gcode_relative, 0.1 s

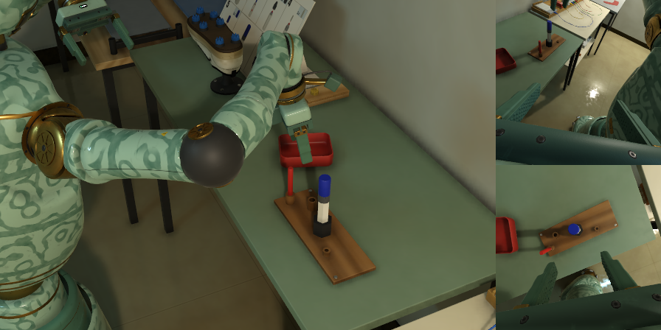R 468 -429 255, 18 -11 -98, -52 -86 0, 66. L 353 51 325, -6 -83 -55, -100 4 5, 110. Camera -307 -1134 1027, 53 58 -62, 73 -69 -3

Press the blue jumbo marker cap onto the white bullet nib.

M2
